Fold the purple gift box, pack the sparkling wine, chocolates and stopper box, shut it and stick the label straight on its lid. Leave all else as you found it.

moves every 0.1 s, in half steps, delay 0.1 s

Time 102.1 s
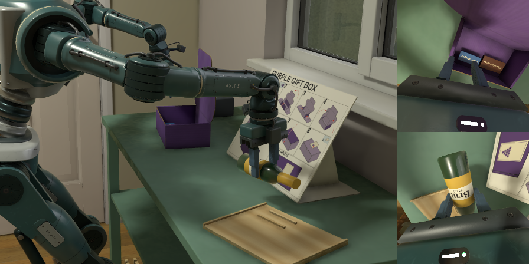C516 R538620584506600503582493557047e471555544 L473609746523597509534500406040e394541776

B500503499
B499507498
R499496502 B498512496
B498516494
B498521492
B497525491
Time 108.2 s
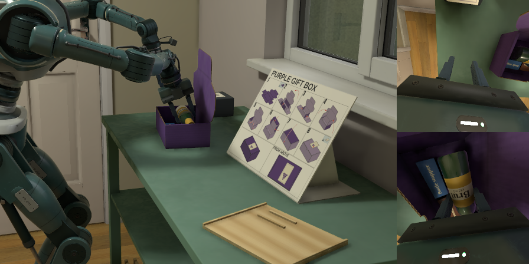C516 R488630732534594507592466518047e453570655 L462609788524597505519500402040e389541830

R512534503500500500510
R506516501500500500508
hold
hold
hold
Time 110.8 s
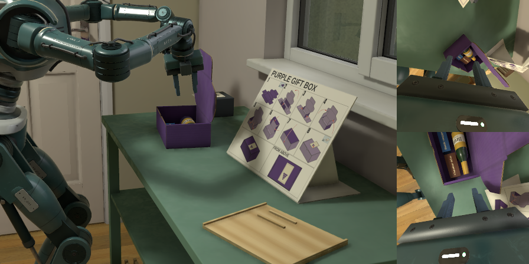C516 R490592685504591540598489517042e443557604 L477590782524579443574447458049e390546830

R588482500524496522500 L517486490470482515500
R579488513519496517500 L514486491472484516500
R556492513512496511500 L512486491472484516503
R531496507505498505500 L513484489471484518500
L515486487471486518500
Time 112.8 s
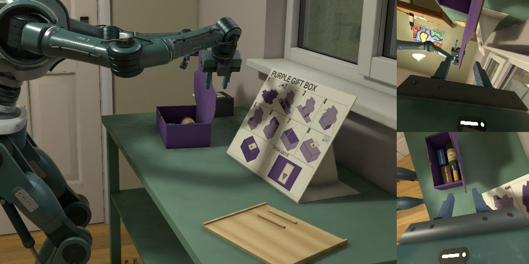C516 R509588685488582556598502519042e451556619 L495579764520517403598503520052e408570812

hold
R499512512502500500497 L503500486
R500524527502500500493 L506500473500500498495
R500534535 L508500467
R500538537500500498493 L505500468500502498485
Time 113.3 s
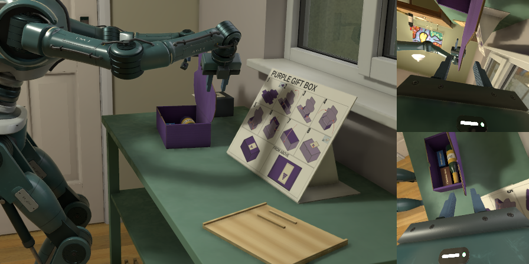C516 R509592689487582556598502519035e452559622 L496579759520517404598502520047e409571811

R497534530 L502500476
R493528521500500498472 L500500484500500498482
R495516511500500498500 L497500493501500496500
L497500497
L496500499500500498500
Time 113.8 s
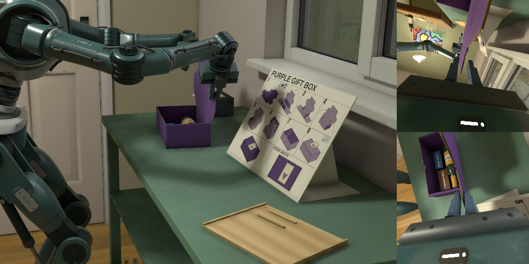C516 R508598694489582556598500519003e451562623 L496579755519517403598500520020e409572810

hold
hold
L500500500500500500487
hold
hold
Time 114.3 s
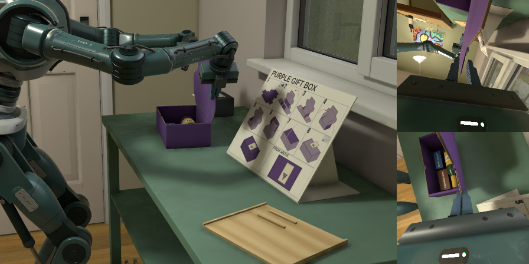C516 R508598694488582556598500519002e451562623 L495579755520517404598499520009e409572811

hold
L500500500500500500495
hold
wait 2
L500500500500500498500
L496500499504500484500
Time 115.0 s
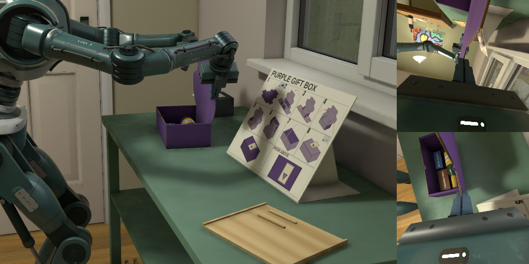C516 R508598694488582556598500520002e451562623 L495579755520517404598499520002e409572811

L492502498507500471500
L490502498507500463500
L490502498507502461500
L490504498507502461500
L490504498507502461500
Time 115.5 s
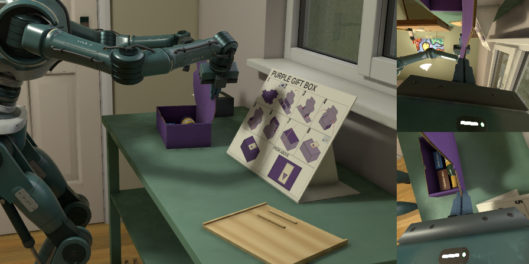C516 R508598694489582557598500520002e451562623 L493579755525517405594471519002e404576813

L490506498507502461500e481512510
L490506498507502461500
L490506498507502461500
L492508498507502461500
L492508498507502461500
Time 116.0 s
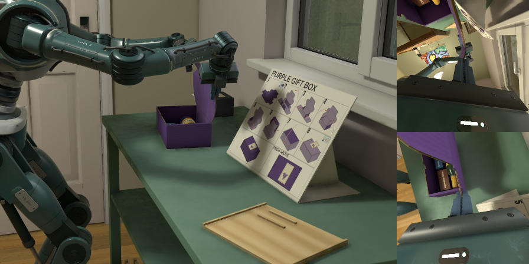C516 R508598694489582557598500520002e451562623 L491580754531514406577439516002e399580815

L492508498507502461500
L493510496507502463500
L493510496509504463500
L495510497509504461500
L495510497509504461500
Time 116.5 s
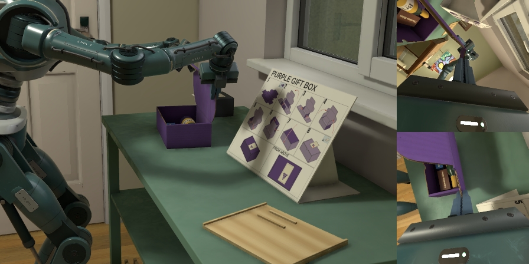C516 R508598694489582557598500520002e451562623 L489582754535510407551415511002e395585814

L495510497507502463500
L495512497507504463500
L497512497509504461500
L497512497509504461500e498514489
L497512497509504463500
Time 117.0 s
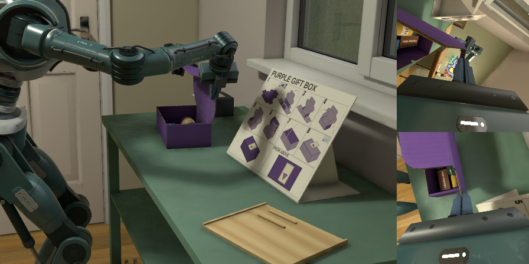C516 R508598694489582557598500520002e451562623 L488585754537503407518402504002e393591812

L499512498509504463500
L499512498509504463500
L500512498509502463500
L500512498509502463500
L500512498509502461500
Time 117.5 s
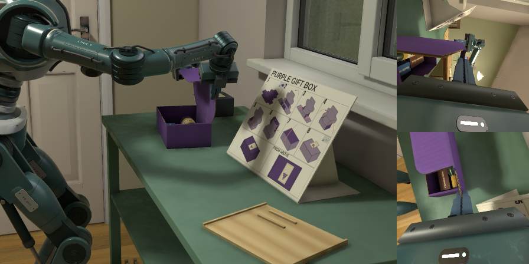C516 R508598694489582557598500520002e451562623 L488587754537497407483402497002e393596807

L502512499509502461500
L503510497508502465500
L503508497507502479500
L500504498504502493500
hold
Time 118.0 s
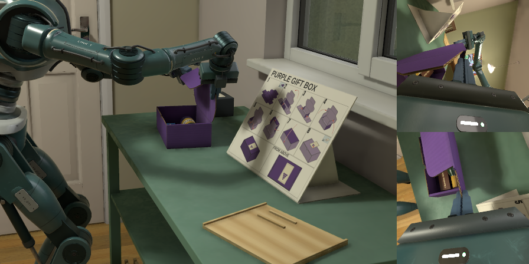C516 R508598694489582557598500520002e451562623 L489589754536492407457410491002e394598804

hold
L499498498498502516510
L496494499495502532515e495484519
L495492505493502537500
L494492515493500539508
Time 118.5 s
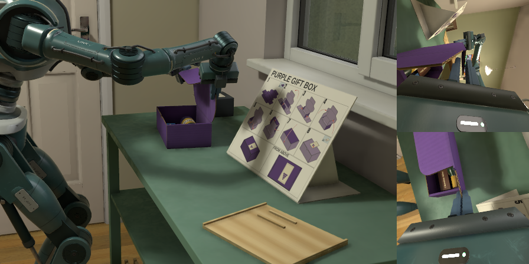C516 R508598694489582557598500520002e451562623 L488588754536495407473404495017e393596807

L494492527493500539500
L492490533495502538504
L491488537505506524500
L491492539513514505500
L492494535519518490500
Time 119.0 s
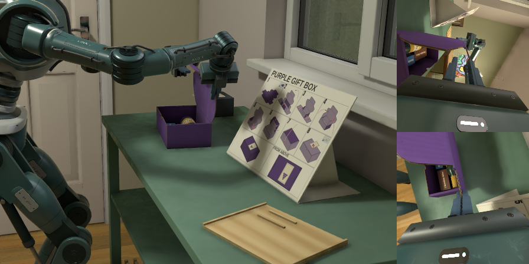C516 R509598694489582557598500519002e451562623 L486586763532505405497400494025e393589813

L494496527523518479503
L494498525524520475500
L494500523524520475500
L494498523522518474500
L494498523522520474504
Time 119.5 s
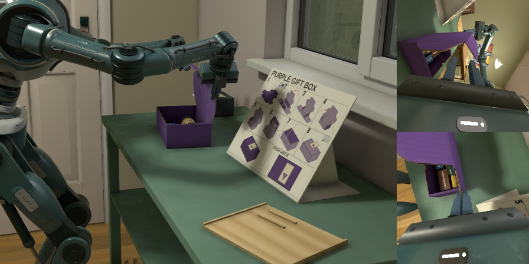C516 R509598694489582557598500519002e451562623 L484585770518520404472407475028e400582813

L496498526524520475500
L496500526524518475500
L496500524524518475500
L499500520522520474500
L500500516522520474500
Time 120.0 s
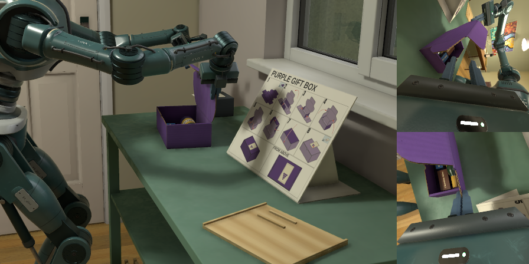C516 R509598694489582557598500519002e451562623 L484585776508538408446424464032e406574813

L501502513524518475503
L504504509524518475500e514472503
L507504506524520475503
L509502504524518477500
L510502500522518474500
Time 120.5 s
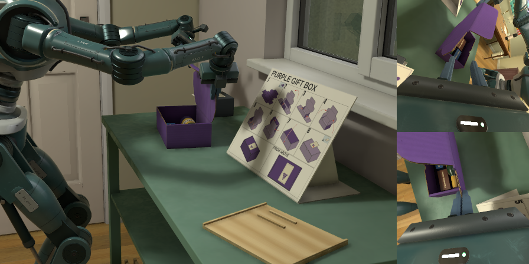C516 R509598694489582557598500519002e451562623 L485586778503556417424448461037e409568812

L511504498522520474500
L511504498524520475500
L510504500524518475500
L512502501522518474503
L512502501522518474500
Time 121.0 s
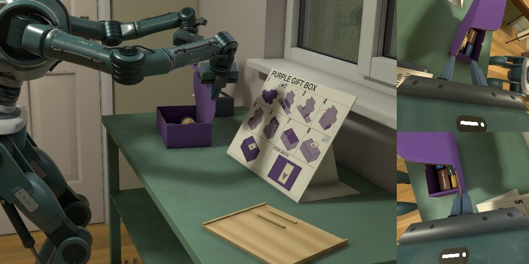C516 R509598694489582557598500519002e451562623 L488587778506572431408476468040e411564811

L513502499524520475500
L512502501524518477500
L510502500520516478500
L506502501511510486500
L502502500505504495500
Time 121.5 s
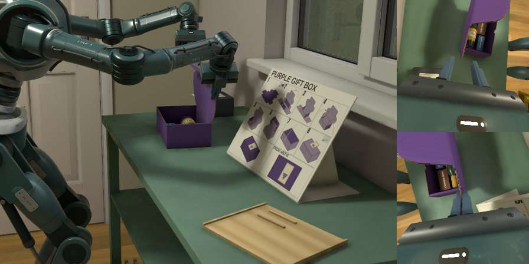C516 R509598694489582557598500519002e451562623 L491588778512582444402500480040e411563812

hold
L500500500
L500500498
L503510486
L507524471498500501496
L507536461497500503500
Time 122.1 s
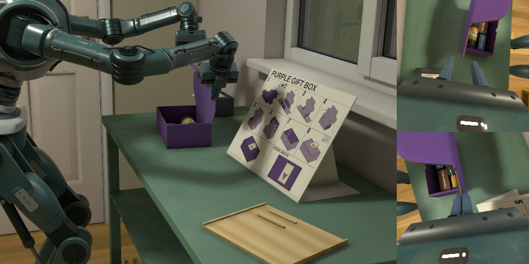C516 R508598694489582557598500519002e451562623 L491589776512582444402500480040e412564810

L508540457500500502491
L504536464
L502530474500500498500
L501518486
hold
